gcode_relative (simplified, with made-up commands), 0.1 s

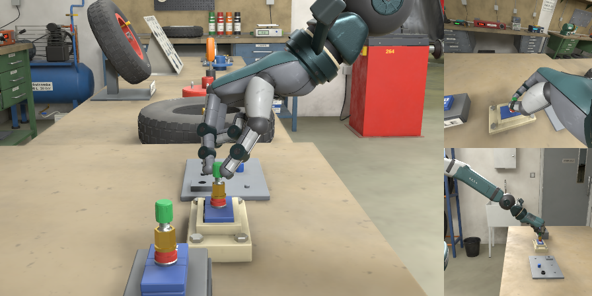R 618 -149 83, 44 32 -84, 58 -81 0, 0, tips 16 35 124, 16 57 126, 6 44 63. Camera 787 335 240, -32 -91 -26, -94 34 -1

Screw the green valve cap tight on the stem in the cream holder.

G91 G1 X0.2 Y-0.5 Z0.1 A-0.6 B0.7 C0.8 S0.0
M100 (thumb) 0.0 -5.0 1.0
M100 (index) -1.0 5.0 1.0
